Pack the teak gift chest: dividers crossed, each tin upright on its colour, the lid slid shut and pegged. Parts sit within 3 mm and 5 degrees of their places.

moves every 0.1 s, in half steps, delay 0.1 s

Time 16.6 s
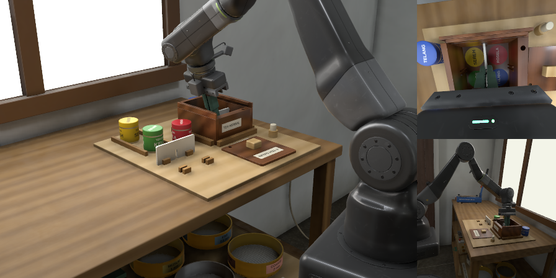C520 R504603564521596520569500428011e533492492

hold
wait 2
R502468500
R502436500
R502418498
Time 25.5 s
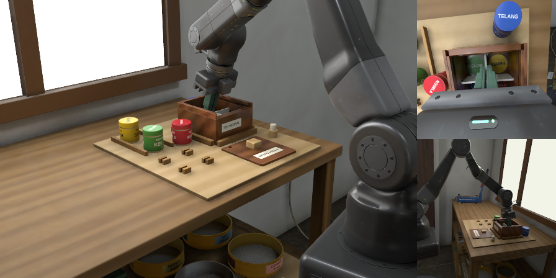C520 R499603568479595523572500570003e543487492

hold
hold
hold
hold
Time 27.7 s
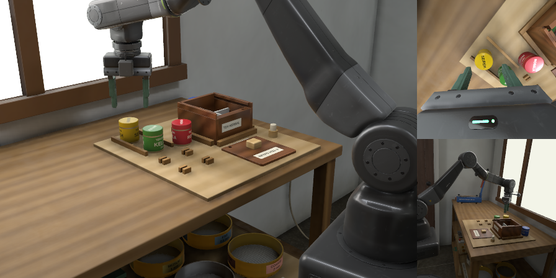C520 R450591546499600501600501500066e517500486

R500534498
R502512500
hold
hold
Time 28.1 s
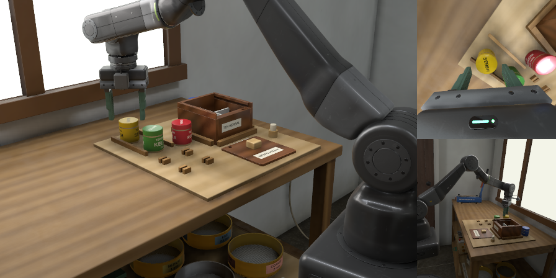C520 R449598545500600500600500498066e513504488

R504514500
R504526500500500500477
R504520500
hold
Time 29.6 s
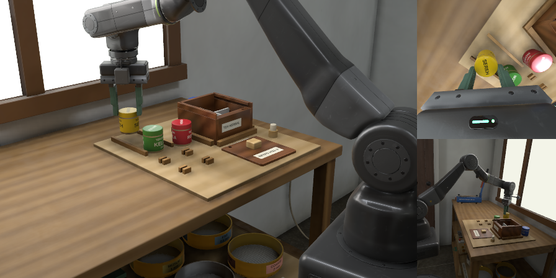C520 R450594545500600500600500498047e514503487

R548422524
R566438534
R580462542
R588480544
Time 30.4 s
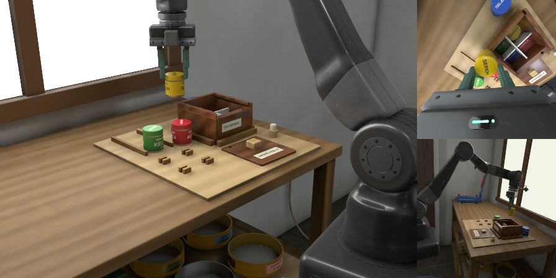C520 R478575559500600500600500498047e533491490

R590502546
R588502542
R568512534
R546522522
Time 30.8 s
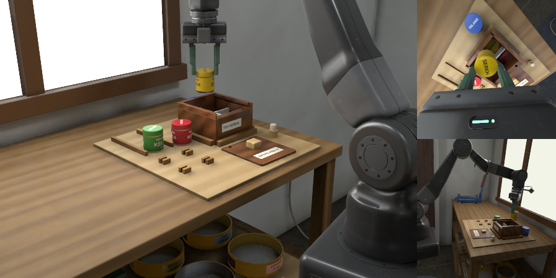C520 R500575570500600500600500498047e541489493

R522518512
R508506504
hold
hold
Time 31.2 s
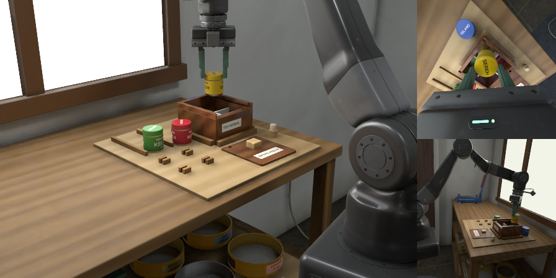C520 R504578572500600500600500498047e543489495

R502516500
R502532500
R502540500
R502540502
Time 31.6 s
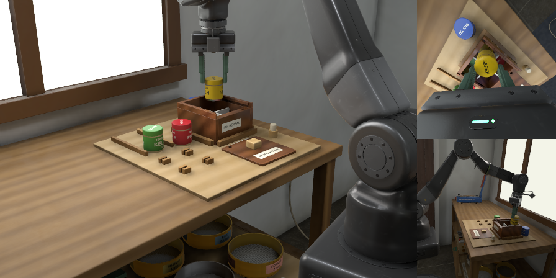C520 R504581572500600500600500498047e542490496

R502542500
R504542500
R502536500
R502530502
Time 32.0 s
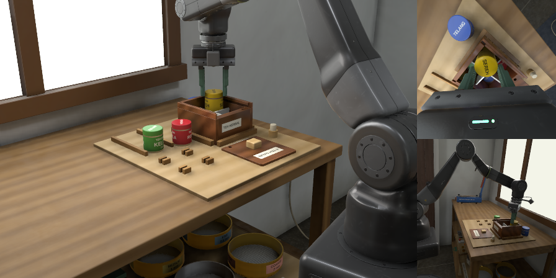C520 R504591572500600500600500498047e541492498

R502528502
R504526502
R504524500
R502520502
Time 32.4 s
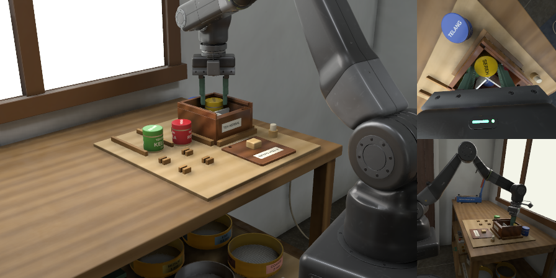C520 R504596572500600500600500498047e539494500

R502512502
hold
R502502500
R502502500
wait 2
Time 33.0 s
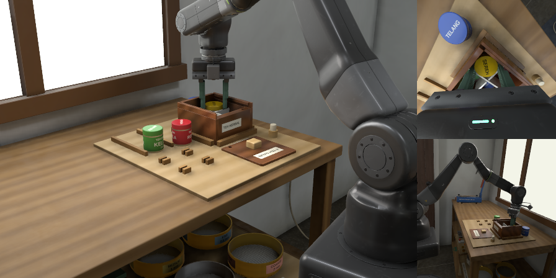C520 R504599572500600500600500498047e539495501

R502502500500500502510
R502502500500500502505
hold
hold
hold
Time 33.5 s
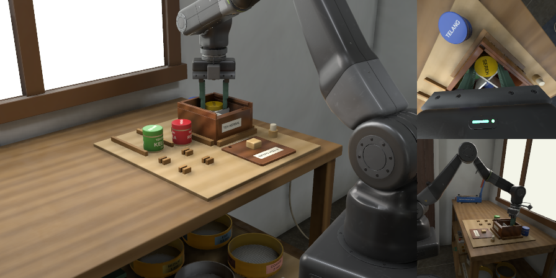C520 R504599572499600500600501498051e539494501

hold
hold
hold
R502468502
R500436504502500500514
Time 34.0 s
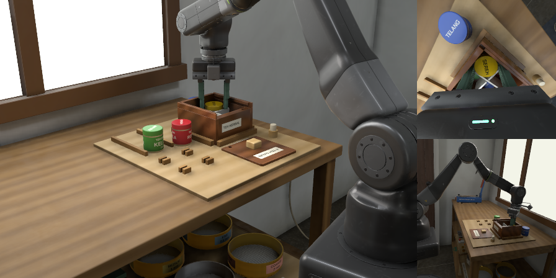C520 R504599572500600500600500498052e539495501

R492426520510500506500
R480440542518500512500
R466464572520500512500
R454494590514500508500
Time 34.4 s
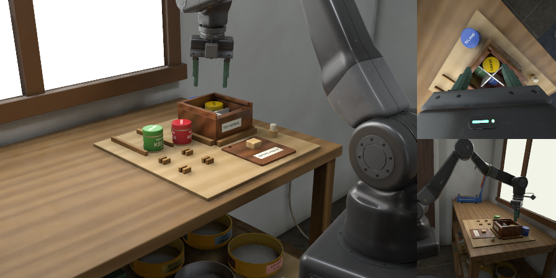C520 R500584578494599510600506498066e542491497

R456530584492500496500
R468552564476500486500
R482566536480500488500
R496562512492500496500
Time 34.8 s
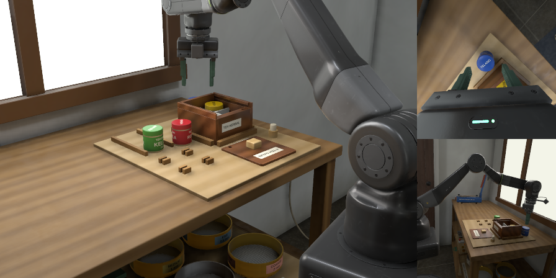C520 R492591594499600502600501498066e533507512

R504536502498500500500
hold
R502504502
hold
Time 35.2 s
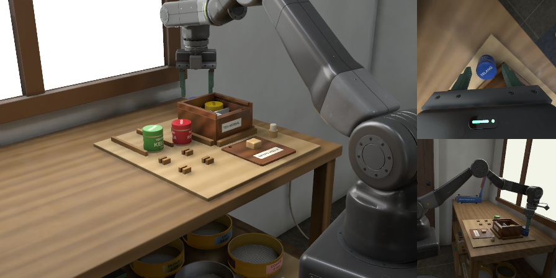C520 R492598595500600500600500498066e530513516

R502502500
R502514500
R500524500
R500520500
hold
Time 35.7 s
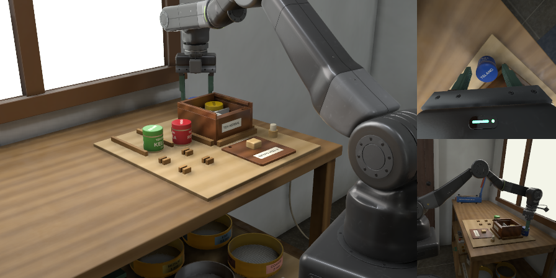C520 R491601595500600500600500498066e530514516

hold
R502502502500500500477
R502502502
hold
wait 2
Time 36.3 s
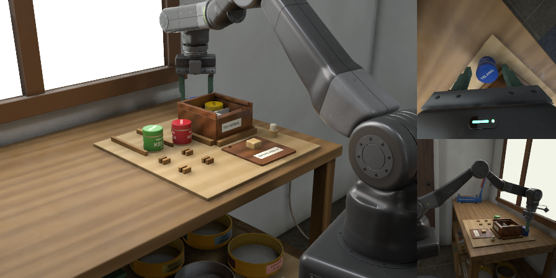C520 R491601595500600500600500498066e530515517

hold
hold
hold
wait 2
R502470500
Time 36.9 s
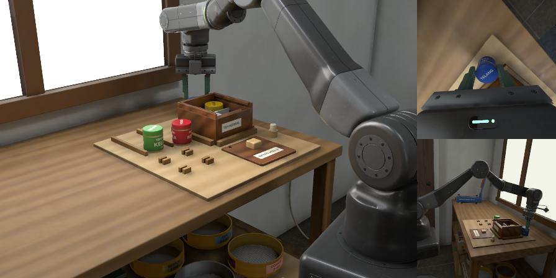C520 R491601595500600500600500498048e530515517

R504438498
R506416492
R508412482
R514414464
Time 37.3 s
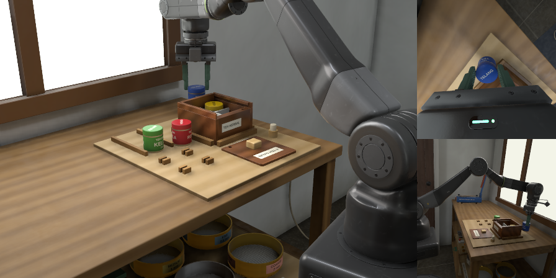C520 R491592594500600500600500498048e531510514

R520426446
R526448428
R528470416
R532488410
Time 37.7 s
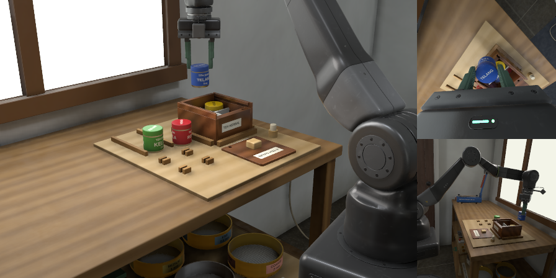C520 R495574583500600500600500498048e537497503

R532498408
R532502408
R530506414
R520524444
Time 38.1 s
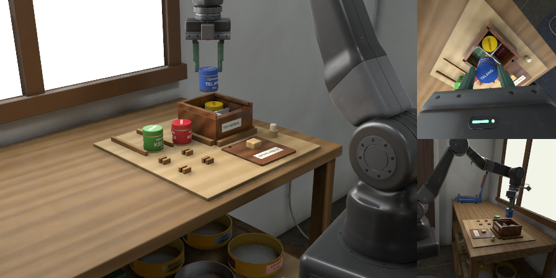C520 R501572562500600501600500498048e545484488

R510540478
R504532498
hold
hold
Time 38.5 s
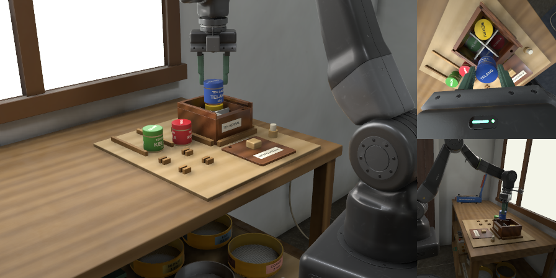C520 R503578555500600500600500498048e547482484

R502516500
R502532500
R502540502
R504540502
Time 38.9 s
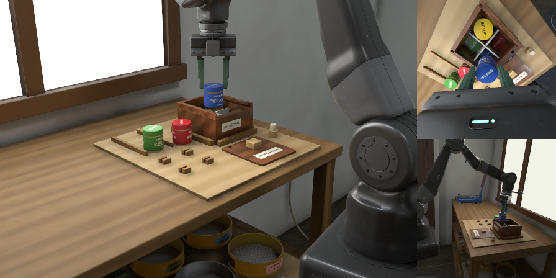C520 R503581555500600500600500498048e546482485

R502542502
R502542500
R502536500
R502530500
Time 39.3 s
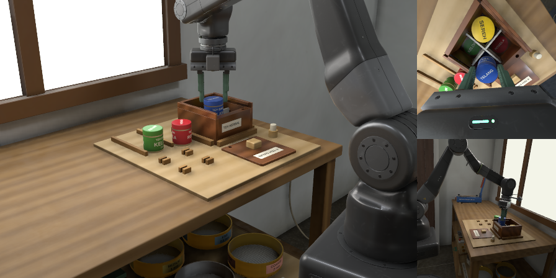C520 R503590555500600500600500498048e544485487

R502528500
R504526500
R504524500
R502520500
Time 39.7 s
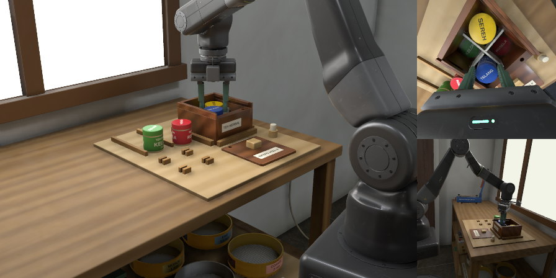C520 R503596555500600500600500498048e542486489

R502512500
hold
hold
R502502502500500500510
R502502502500500500504
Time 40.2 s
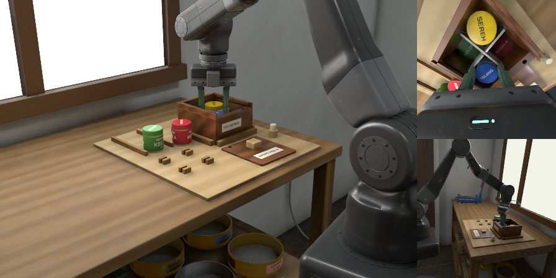C520 R503599555500600500600500498048e541487490

hold
hold
hold
hold
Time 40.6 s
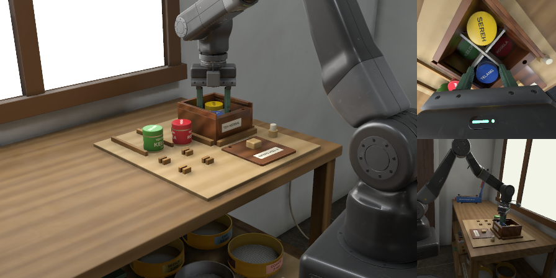C520 R503599555500600500600500498055e541487490

hold
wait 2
R502468500
R500436500500496500514
R490426494506484504500
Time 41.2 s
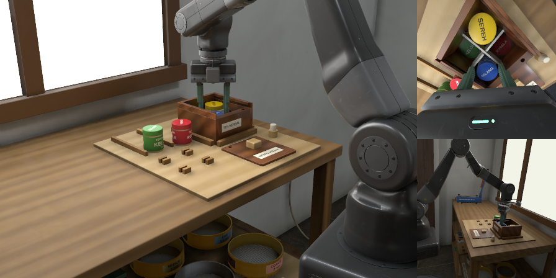C520 R503594555500600500600500498052e542486489

R476440486510468508500
R458464476518448512500
R444488472524432514500
R438500466526424510500
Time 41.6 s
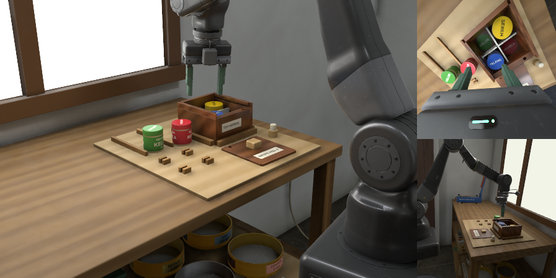C520 R496583551492599510596505529066e546481481

R438502464524422502500
R438500462516420494500
R440500460508420486500
R444504458498422478500
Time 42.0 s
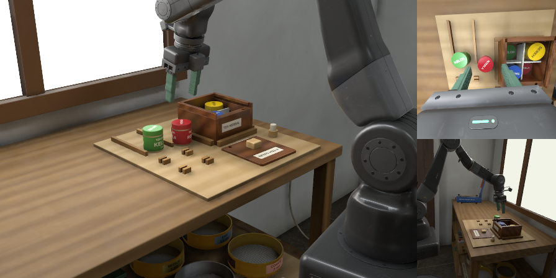C520 R482583543485597516563497578066e544479474

R448510456490424474500
R454532460484430476500
R462554466484440480500
R478562480490464488500
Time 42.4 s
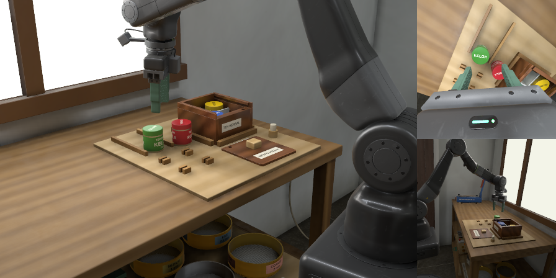C520 R470588534497600503512497599066e533485476

R494556494
R504534500
hold
hold
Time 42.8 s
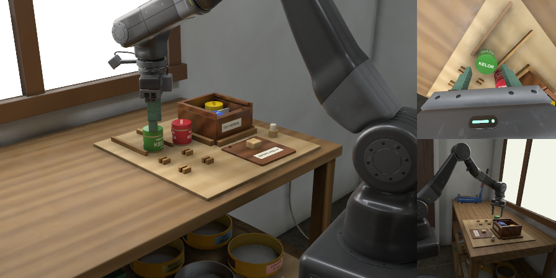C520 R468597532500600500502500600066e526490479

hold
R500516502
R500526502500500500478
R502520502
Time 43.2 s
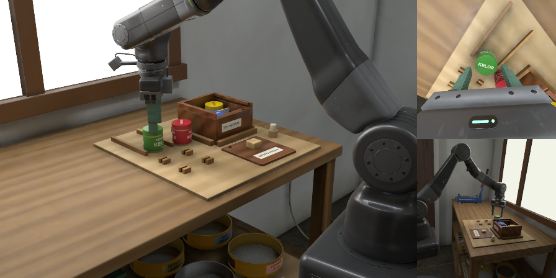C520 R468599532500600500502500600066e526490479

hold
hold
hold
R502502500
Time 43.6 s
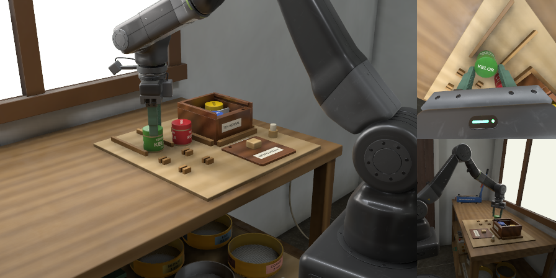C520 R468601532500600500502500600051e525491480

hold
hold
R504468502
R504434504
R512412512
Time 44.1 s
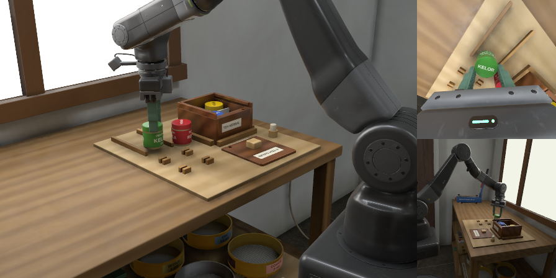C520 R468599532500600500502500600048e526490479

R524410524
R538422544
R552440562
R562466574
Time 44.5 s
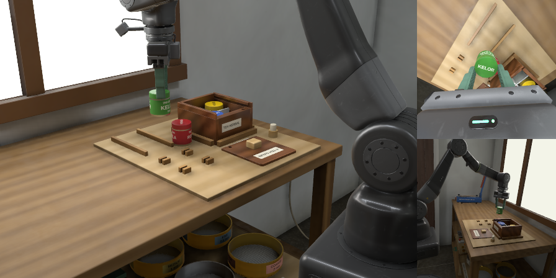C520 R474578539500600500502500600048e533485478

R566486578
R568498580500500500500
R566502578
R554512562
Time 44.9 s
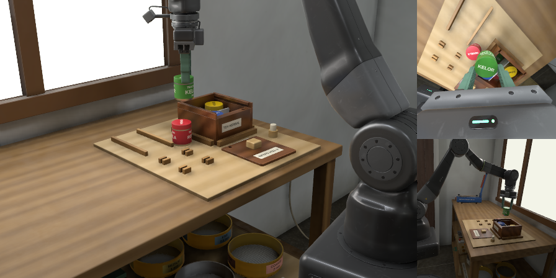C520 R488575556500600500502500600048e539486485

R536522542
R518518520
hold
hold
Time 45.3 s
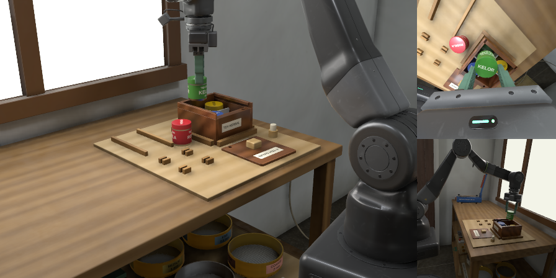C520 R495578564500600500502500600048e540488491

hold
hold
R504516502
R504532502
R504540500
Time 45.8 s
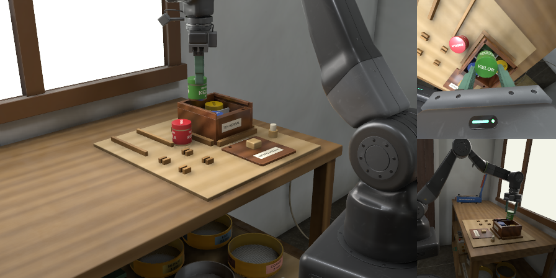C520 R495579564500600500502500600048e540488491

R502542500
R502542500
R502542500
R502536502
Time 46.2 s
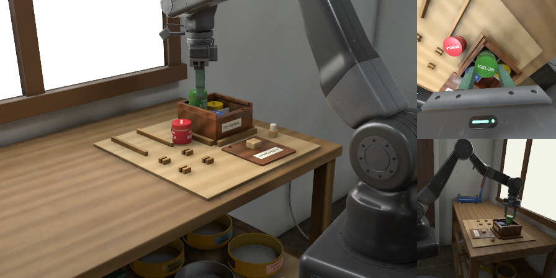C520 R495588563500600500502500600048e538490493

R504532500
R504526500
R502524500
R502524502
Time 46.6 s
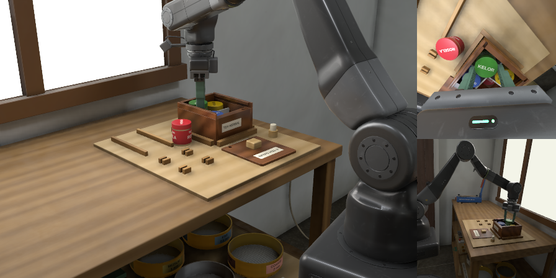C520 R495595563500600500502500600048e536492495

R502522502
R502512500
R502504500
hold
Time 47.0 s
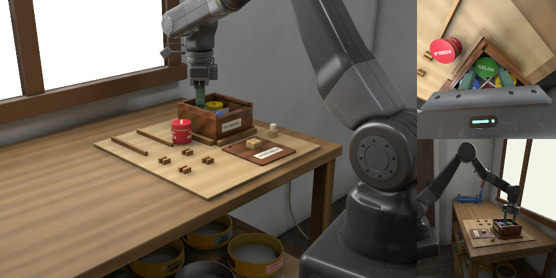C520 R495599564500600500502500600048e535493496

hold
R502502500500500500510
R502502500500500500504
hold
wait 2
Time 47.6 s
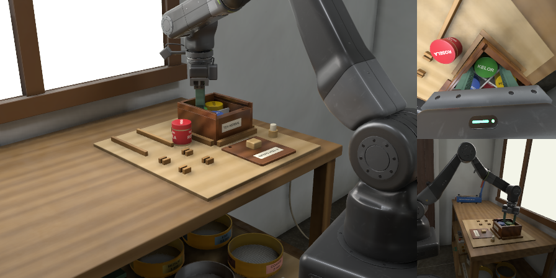C520 R495599563500600500502500600056e535493496

hold
hold
hold
R502468502
R500436500500500502514
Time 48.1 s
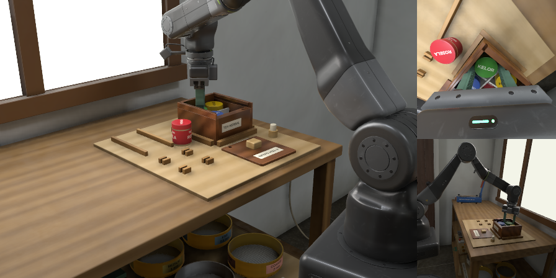C520 R495598563500600500502500600052e535493496

R490426486508500508500
R476438468516500514500
R460462440514500512500
R450494422506500506500
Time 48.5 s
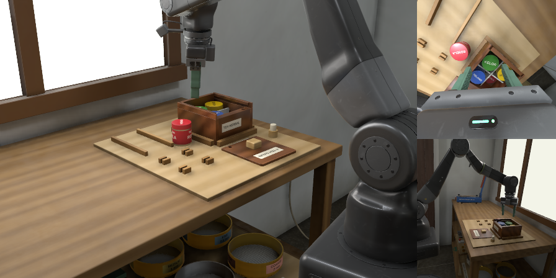C520 R491584558494599508502492600066e540486488

R456532424492500494500
R470558438482500486500
R484566466484500488500
R498558490
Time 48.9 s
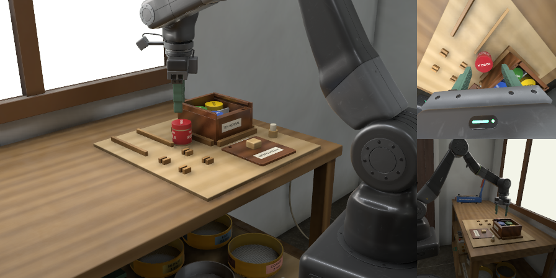C520 R482590544498600503502497600066e535486482

R504534500
R504512500
hold
hold
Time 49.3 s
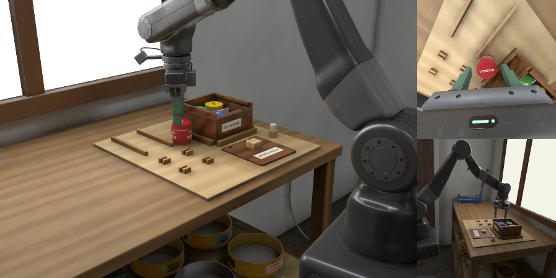C520 R482597543500600500502500600066e532489484

R502514502
R502526502500500500478
R502522502
hold
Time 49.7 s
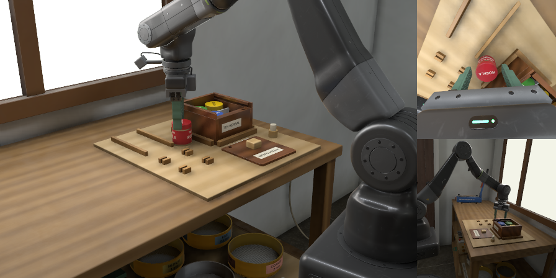C520 R481601543500600500502500600064e531490485

hold
hold
R502500500
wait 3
R504468500
R504434502
